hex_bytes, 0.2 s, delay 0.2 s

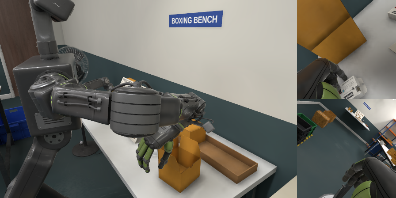R 3 409 496, -22 97 -9, -85 -24 -46, 35, tips 15 22 124, 21 71 125, 4 72 125, -12 72 121, -28 74 109. L -249 594 1478, 0 100 0, -87 0 -49, 36, tips 15 -12 124, 15 -81 125, 6 -44 74, -10 -40 66, -22 -39 59. Base. Camera 613, -1 36 93, 100 3 0

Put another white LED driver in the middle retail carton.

800800800800800800A41800800800800800800800800800800800800800800800800800800800800800BCC8017E380180082E800800800800800800800800800800800800800
